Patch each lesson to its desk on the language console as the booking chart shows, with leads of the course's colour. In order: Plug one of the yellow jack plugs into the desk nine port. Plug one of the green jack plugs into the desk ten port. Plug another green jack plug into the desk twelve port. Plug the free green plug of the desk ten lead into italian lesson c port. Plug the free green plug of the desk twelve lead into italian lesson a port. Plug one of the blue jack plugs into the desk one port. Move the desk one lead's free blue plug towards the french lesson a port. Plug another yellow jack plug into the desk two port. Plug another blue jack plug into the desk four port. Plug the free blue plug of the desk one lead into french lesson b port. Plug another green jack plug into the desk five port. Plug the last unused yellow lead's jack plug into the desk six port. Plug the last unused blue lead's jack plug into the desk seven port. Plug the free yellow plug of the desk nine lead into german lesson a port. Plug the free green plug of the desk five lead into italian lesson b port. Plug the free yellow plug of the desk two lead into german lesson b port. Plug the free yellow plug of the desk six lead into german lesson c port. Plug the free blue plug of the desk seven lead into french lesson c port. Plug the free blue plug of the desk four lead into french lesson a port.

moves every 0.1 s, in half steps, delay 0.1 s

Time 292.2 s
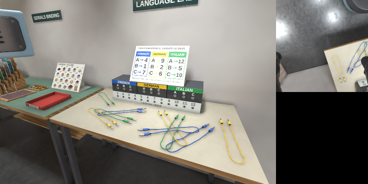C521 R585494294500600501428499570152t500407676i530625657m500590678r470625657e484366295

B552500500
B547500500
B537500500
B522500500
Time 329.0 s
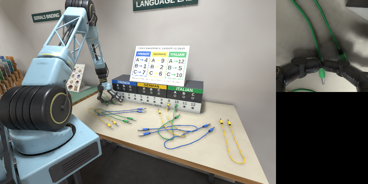C521 R433623510510599488599490498001t500486658i530619662m500510659r470619662e433469440

R500474500t500514491i500492506r500492506
R500484500i500492505m500480487r500492505
Rt500515490i500492505r500492505
Rt500514492i500492505m500482489r500492505
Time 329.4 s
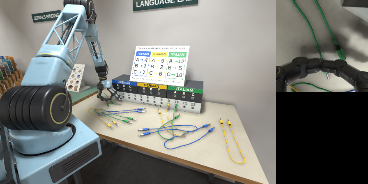C521 R433619510510599488599490498000t500488657i530609669m500505657r470609669e433467438

Ri500492505r500492505
R501498498i500492505r500492505
Ri500494503m500481488r500494503
Rt500514491
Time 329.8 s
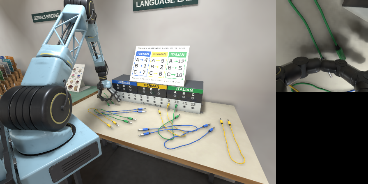C521 R433619510510599488599490498000t500488657i530600674m500505657r470600674e433467438

R500496500t500513492i500499500m500482489r500499500
R500488500t500506495i500509495m500491494r500509495
R500476500t500495499i500517490m500506500r500517490
R501464498t500489500i500516490m500515502r500516490
R500452500i500516489m500515503r500516489
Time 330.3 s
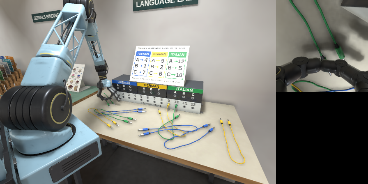C521 R433617510510599488599490498000t500487657i530605671m500506657r470605671e433466437

R502438501500502500500i500513489m500511503r500513489
R505432504500506500500m500504501
R512456503498514499500t500499500
R513488504498516499500i500503497r500503497
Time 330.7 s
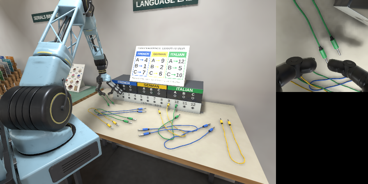C521 R433604510509599488599490496019t500478657i530621660m500520660r470621660e433459431

R510514501498510499500t500501501i500503497m500499500r500503497
R506520495i500503497r500503497
R503514497500502500500
Rt500501500i500503497m500499500r500506495
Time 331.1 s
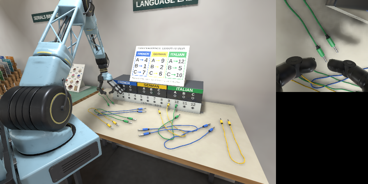C521 R435605510509599487599490489018t500478658i530619662m500519660r470619662e433460432

Ri500503497r500507494
hold
R498504499500498500500
R495520503500496500500
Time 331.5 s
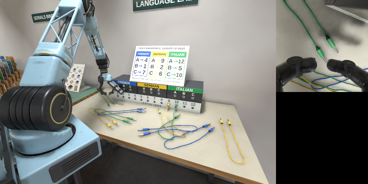C521 R435605510509599487599490488017t500479658i530616664m500519660r470624658e433461432

R493536504500490500500i500506495
R492546506500480500500
R491550504500474500500
R492548500500480500500i500505496
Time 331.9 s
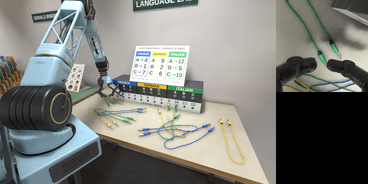C521 R434612511510599487599490496016t500479658i530617664m500519660r470625657e433464436

R495546496501488498500i500505496
R499536496i500505496e504516514
R503528490502498501500i500504496e508510509
R509516484i500503497e506500500
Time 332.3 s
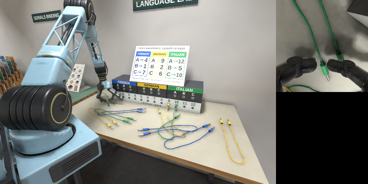C521 R433621511512599488599489507016t500479658i530622660m500519660r470625657e432469440

R507508481
R503508488500500500500
R502510494
hold
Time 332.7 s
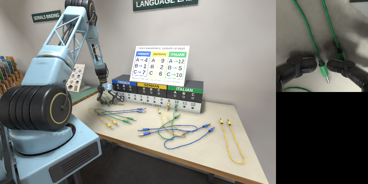C521 R434624508511599489599489507016t500479658i530624657m500519660r470625657e433469440

R500502500
hold
hold
Rm500501501
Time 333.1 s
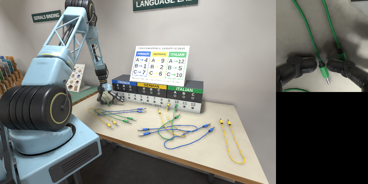C521 R434625508512599489599489507016t500479658i530624657m500518659r470625657e433469440

Rt500501500m500500501
Rt500505500m500496501
R502504501
Rt500505500m500496500
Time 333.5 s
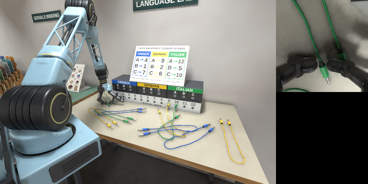C521 R434625508512599489599489507013t500481658i530624657m500517660r470625657e433469440

Rt500504500m500495500
Rt500503500
R500504500t500503500m500495500
R500502500t500499500m500499500
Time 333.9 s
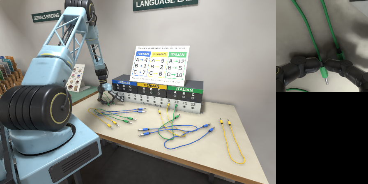C521 R434625508512599489599489507006t500485658i530624657m500514660r470625657e433469440

R500500500t500504497i500497502m500492495r500498501
R500494500t500509494i500493506m500484490r500495504
R500488500t500514491i500493506m500478485r500491507
R500478500t500509494i500492506m500486491r500491507
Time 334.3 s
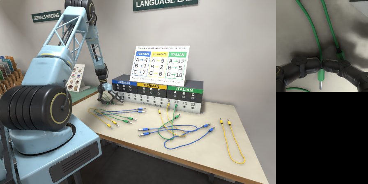C521 R434624508512599489599489507000t500487657i530621660m500510658r470618663e433469440

R501474498t500506497i500492506m500490495r500493505
R501482498t500504498i500492506m500492496r500496503
Ri500492505
Rt500504498i500492505
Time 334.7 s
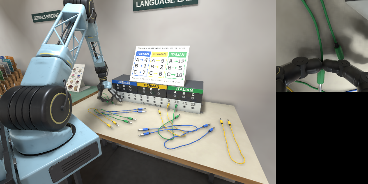C521 R434620507511599489599489507000t500488656i530612667m500510658r470607671e433466438

Ri500492505
Ri500492505
R502490499500498500500i500492504
R509468496500496500500
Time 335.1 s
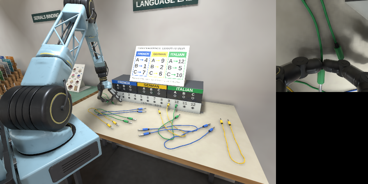C521 R434620507511599488599489507000t500488656i530602673m500510659r470608671e433466438

R525448484502486499500
R552444465503466497500i500496502
R573448450503450497500t500505497i500497501m500490494
R585456443505446497500t500507496m500487492
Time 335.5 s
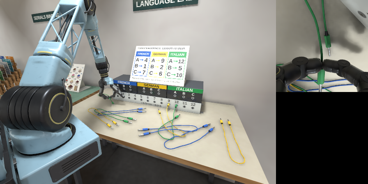C521 R442610503515599493596487524000t500488656i530596676m500510659r470608670e435459430

R590464441505448497500t500508496m500485491e554446428
R592472439505448497500t500509495m500483489
R596476442504450499500t500511494m500481488
R593480445504454499500t500512493m500480486
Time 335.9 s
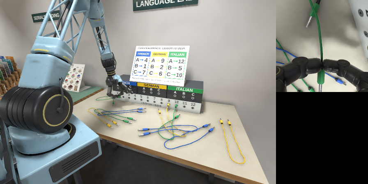C521 R461603490517598504579484559000t500488657i530594676m500510659r470608670e446447415

R590482449504458501500t500513493m500479486e538472440
R585486452504460501500e528476448
R582486455504462501500e528480452
R581490459504462501500e536486456
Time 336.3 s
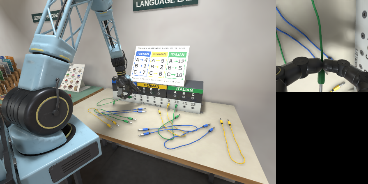C521 R480599480514598513556482581000t500489657i530594676m500510659r470608670e455441402

R578492460504464501500t500513492m500478486e541492458
R576492461504466501500e547494459
R575492465504466501500e551498459
R575496465503466503500e555502460
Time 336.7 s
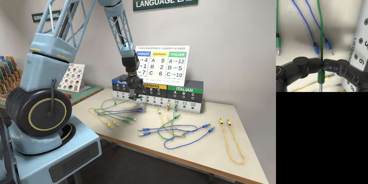C521 R496597472509598519533479592000t500488657i530594676m500510660r470608670e463439393

R573498465503468503500t500514491m500478485e558506458
R575498465503466503500e562508459
R578500466503464503500e563514462
R580502467503464503500e562518464
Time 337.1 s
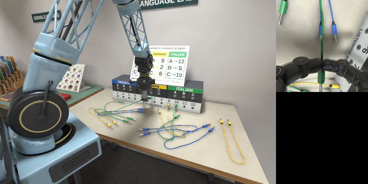C521 R512597465502597523509477597000t500489658i530594676m500510660r470608670e475440384

R583502466503462503500e559520467
R585502464503462503500e560524473
R592508464503458505500e571534470
R598512464503454505500e585546464
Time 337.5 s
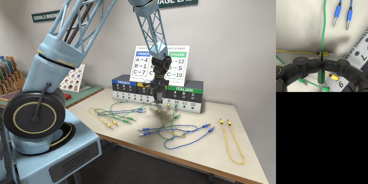C521 R530597457493597525482475595000t500489658i530594676m500510660r470608670e488444377

R605516461502452507500e592556462
R607518462502452507500
R607524466502450507500
R606530470500448506500
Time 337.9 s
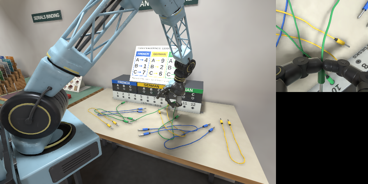C521 R552600449480596522451471582000t500489658i530594676m500510660r470608670e507455369

R602536477500448506500
R598540485500448506500
R588542492498450506500
R574542505497454503500
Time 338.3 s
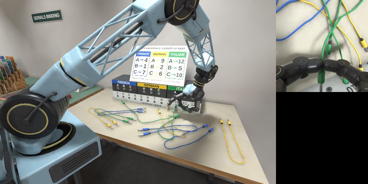C521 R573608444468594512425467557000t500489658i530594676m500510660r470608670e526475367

R553536517498466501500
R535528525498480501500
R519516522500490500500
R507506512501496498500
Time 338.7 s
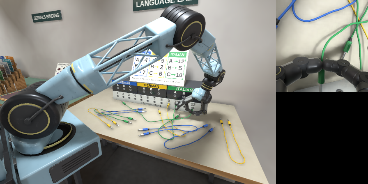C521 R584615447464593503415465539000t500489658i530594676m500510660r470608670e535493374

R501500502t500511493i500499501m500482488r500499500
Rt500508495i500497502m500487492r500498501
Rt500507497i500498501m500489494r500499500
Ri500499500r500496502
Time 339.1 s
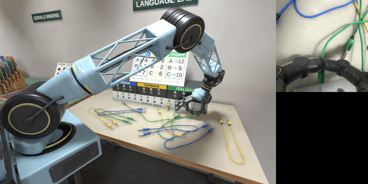C521 R584616448464593503414466538000t500489658i530593677m500510660r470606671e535495376

Rt500507496i500501499
Rr500495503
hold
hold
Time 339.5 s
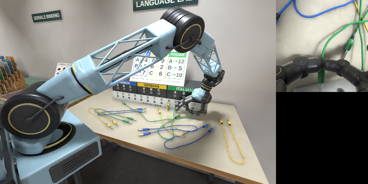C521 R584615448465593503414466538000t500489658i530593676m500510661r470602674e535495376

R503502503
R504506507
R504506509498502499500
R504504509
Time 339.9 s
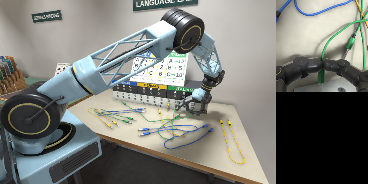C521 R585616449465593503414466538000t500489658i530594676m500510661r470600674e536496376

R506506516500502500500
R506508523
R506502516512500495500
R505490506524500488500
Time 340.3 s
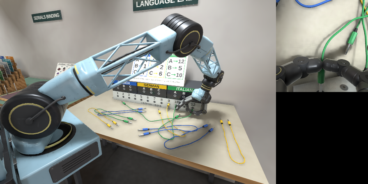C521 R586618453465594505415466539000t500489658i530594676m500510661r470600675e536499379

R503484497529498487500t500508495i500501500m500486492
R502490499528498489500t500510494m500484490
R504494501519500493500t500512492m500482488
R505496506t500513491m500480487
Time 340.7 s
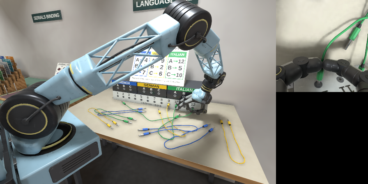C521 R587616453473594523412466532000t500488659i530595676m500510661r470600675e536492367

Rt500515490m500478485
Rm500477484
Rt500516489
Rm500476484
R501496504
R506496514
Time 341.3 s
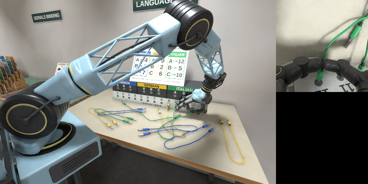C521 R587616454473593524411466532000t500489659i530595676m500510661r470600675e536492366

R512496524
R512498531
R513496533
R509496526
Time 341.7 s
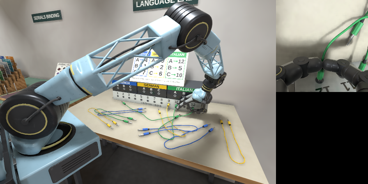C521 R589616456473593524412466532000t500489659i530595676m500510661r470600675e537494368

hold
hold
R501494504
R496494499
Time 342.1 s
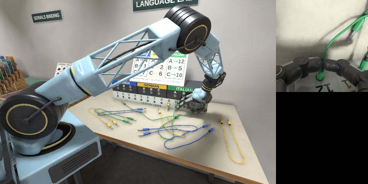C521 R589616458473593523412466532000t500489659i530595676m500510661r470600675e537495369

R497494495
hold
hold
Rt500514491i500499500m500480487
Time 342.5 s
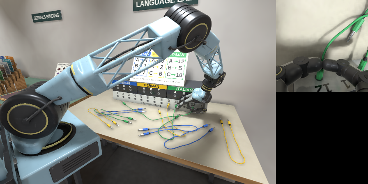C521 R589616458473593524411466532000t500488660i530595676m500509661r470600675e537494369

R499496496t500510493i500498501m500485491r500499500
R498496493t500508495m500488493
R496496493t500507495i500500501m500491494
R493496488t500506496i500501500m500492496r500498501
